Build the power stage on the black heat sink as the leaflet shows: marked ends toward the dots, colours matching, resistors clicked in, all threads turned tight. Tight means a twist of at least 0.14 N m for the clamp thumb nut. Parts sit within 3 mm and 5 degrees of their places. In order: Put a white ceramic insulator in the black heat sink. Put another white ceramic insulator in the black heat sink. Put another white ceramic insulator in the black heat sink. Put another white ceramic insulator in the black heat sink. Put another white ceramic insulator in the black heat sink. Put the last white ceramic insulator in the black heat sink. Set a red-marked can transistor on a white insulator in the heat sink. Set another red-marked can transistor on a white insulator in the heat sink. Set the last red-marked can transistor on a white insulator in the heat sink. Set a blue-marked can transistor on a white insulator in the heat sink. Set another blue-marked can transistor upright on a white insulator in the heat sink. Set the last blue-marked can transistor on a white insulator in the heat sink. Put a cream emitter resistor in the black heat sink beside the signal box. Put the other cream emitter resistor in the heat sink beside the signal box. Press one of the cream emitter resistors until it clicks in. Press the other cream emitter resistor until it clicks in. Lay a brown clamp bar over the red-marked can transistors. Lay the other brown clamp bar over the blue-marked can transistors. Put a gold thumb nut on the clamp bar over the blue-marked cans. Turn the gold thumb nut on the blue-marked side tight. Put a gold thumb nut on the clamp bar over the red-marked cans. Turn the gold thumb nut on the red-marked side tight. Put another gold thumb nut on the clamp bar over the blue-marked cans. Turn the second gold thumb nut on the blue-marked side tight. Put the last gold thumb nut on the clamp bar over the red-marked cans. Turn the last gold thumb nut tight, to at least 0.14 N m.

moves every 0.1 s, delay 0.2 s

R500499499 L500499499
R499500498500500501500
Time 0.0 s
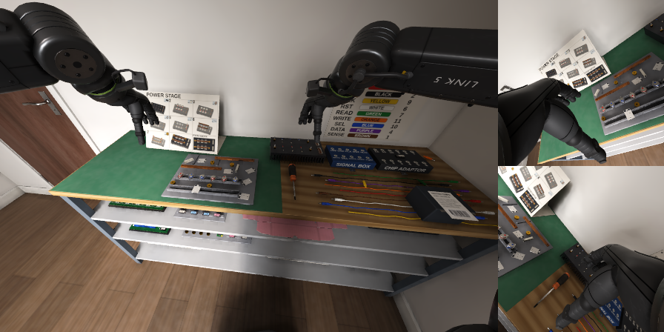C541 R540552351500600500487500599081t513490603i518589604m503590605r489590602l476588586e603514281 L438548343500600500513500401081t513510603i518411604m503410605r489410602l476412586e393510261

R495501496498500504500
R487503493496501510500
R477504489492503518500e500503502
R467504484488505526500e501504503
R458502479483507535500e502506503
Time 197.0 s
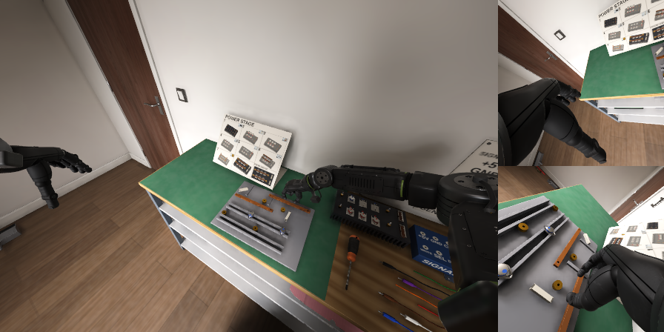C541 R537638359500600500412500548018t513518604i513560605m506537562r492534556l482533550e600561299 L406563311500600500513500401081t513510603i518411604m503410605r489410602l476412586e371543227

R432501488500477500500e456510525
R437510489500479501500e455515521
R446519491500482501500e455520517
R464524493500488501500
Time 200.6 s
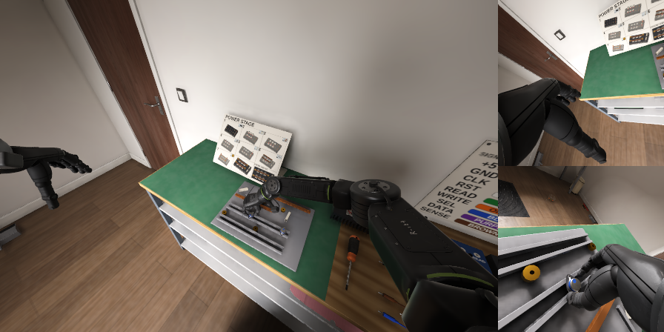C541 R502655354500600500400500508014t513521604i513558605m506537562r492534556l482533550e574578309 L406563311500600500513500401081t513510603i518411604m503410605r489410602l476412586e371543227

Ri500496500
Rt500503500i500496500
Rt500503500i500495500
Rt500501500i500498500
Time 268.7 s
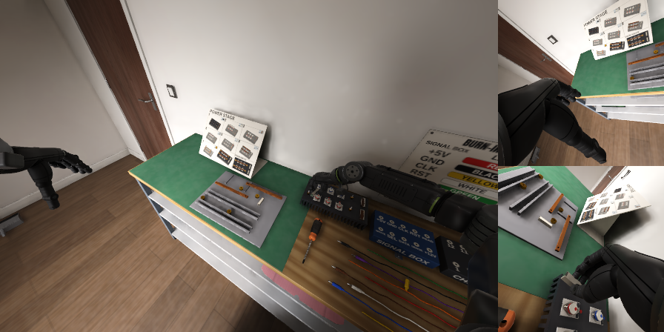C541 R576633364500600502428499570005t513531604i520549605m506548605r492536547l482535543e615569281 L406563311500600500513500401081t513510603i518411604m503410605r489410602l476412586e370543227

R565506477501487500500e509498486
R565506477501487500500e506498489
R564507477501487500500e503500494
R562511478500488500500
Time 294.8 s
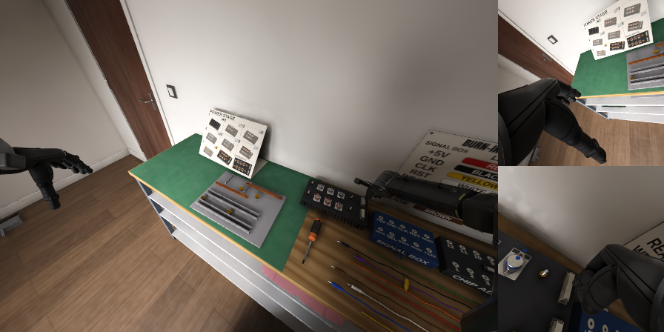C541 R628643365500600500569500572000t518537567i514541605m505537563r491533556l481532550e616561281 L406564311500600500513500401081t513510603i518411604m503410605r489410602l476412586e370543227

hold
hold
hold
hold
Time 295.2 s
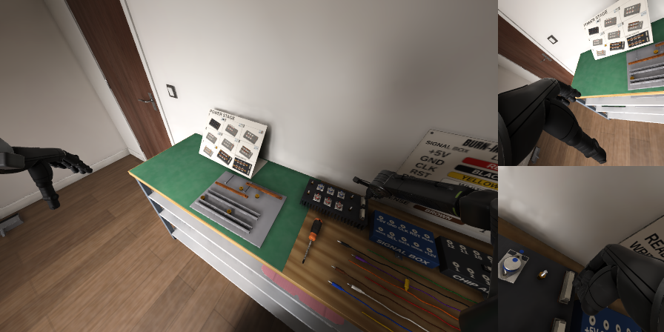C541 R628643365500600500572500570000t518537567i514541605m505537563r491533556l481532550e615560282 L406563311500600500513500401081t513510603i518411604m503410605r489410602l476412586e370543227

R500503499
R501506500
R501507500
R501506500
R500505499
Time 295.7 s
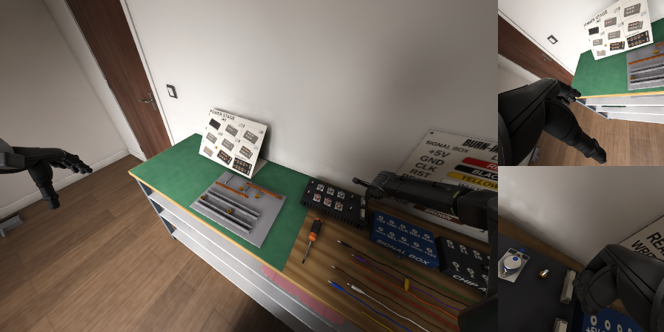C541 R628644365500600500571500570000t518537567i514541605m505537563r491533556l481532550e614561283 L406563311500600500513500401081t513510603i518411604m503410605r489410602l476412586e370543227

R500505499
R500506500
R500509500
R500511499
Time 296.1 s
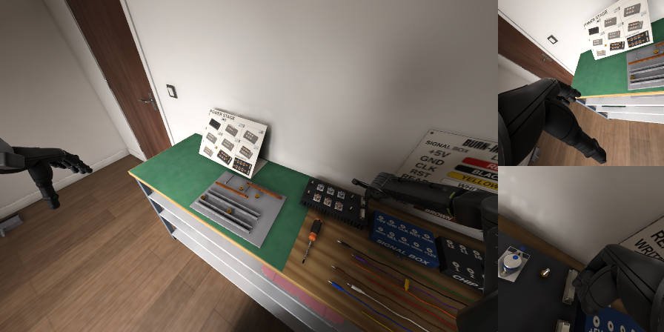C540 R629646365500600501571500570000t518537567i515540604m505537563r491533556l481532550e614562284 L406563311500600500513500401081t513510603i518411604m503410605r489410602l476412586e371543227

R501513499499500500500
R501514499
R500515498
R500515498i499504501
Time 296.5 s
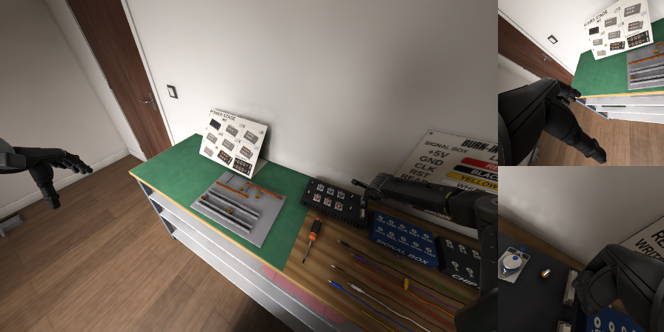C540 R629646367500600501572499570000t518537567i515538604m505537563r491533556l481532550e614562286 L406564312500600500513500401081t513510603i518411604m503410605r489410602l476412586e371543228

hold
hold
Ri499505502
Ri499506502
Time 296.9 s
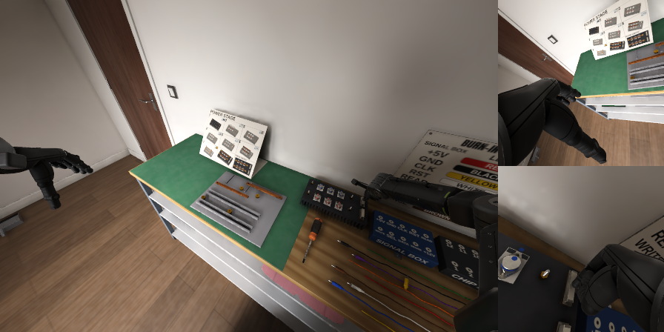C540 R630646367500600502572499570000t518537567i515538603m505537563r491533556l481532550e614563286 L406564312500600500513500401081t513510603i518411604m503410605r489410602l476412586e371543228

hold
Ri499506502
Ri499508502
hold
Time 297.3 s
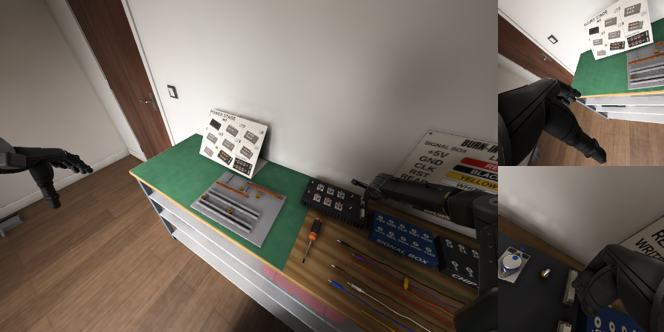C540 R630646367500600502572499570000t518537568i515538604m505537563r491533556l481532550e614563287 L406564312500600500513500401081t513510603i518411604m503410605r489410602l476412586e372543228

Ri499506502
Ri499507502
R501516498
hold
R502516498
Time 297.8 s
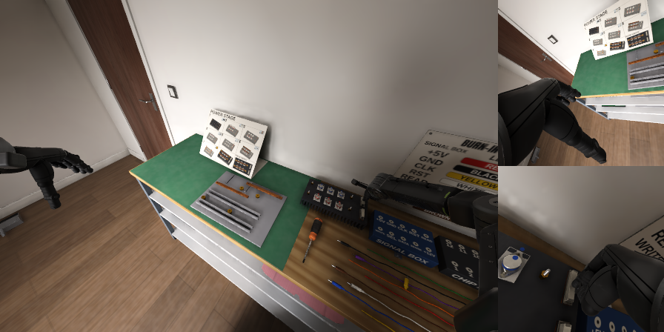C540 R630646367500600502572499570000t518536568i515538604m505537563r491533556l481532550e614563287 L406563312500600500513500401081t513510603i518411604m503410605r489410602l476412586e371543228

hold
Ri499508502
hold
hold
